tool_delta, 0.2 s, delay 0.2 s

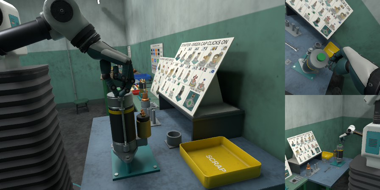R -71 109 465, 2 100 -2, 96 -1 29, 0, tips 17 40 124, 25 55 126, 6 52 124, -10 42 56, -22 42 51. Base. Camera 361, -2 25 97, 100 7 0

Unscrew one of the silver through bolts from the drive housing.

R498500503500499420500t498509497i497491497m500499500r500500500l500500500 B500500500
